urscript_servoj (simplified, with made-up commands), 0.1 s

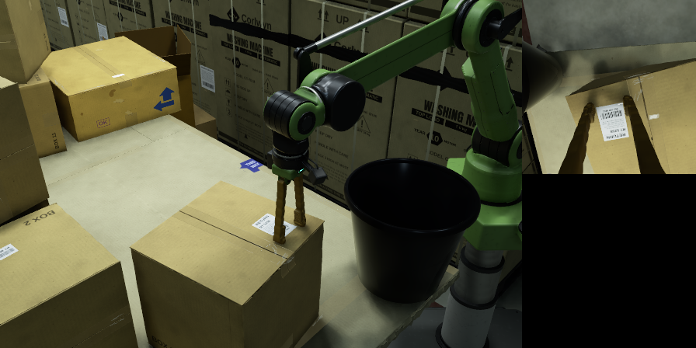R joints -41 35 96 0 89 -102, 690 558 1224, 0 1 -100, 60 80 0, 55. Torso joints 298. Camera 713 1433 1912, 3 -84 -54, -100 -3 -2
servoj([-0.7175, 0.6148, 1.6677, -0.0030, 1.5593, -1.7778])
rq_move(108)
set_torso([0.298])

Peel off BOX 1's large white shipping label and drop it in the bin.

servoj([-0.7175, 0.6151, 1.6759, -0.0022, 1.5600, -1.7778])
rq_move(120)
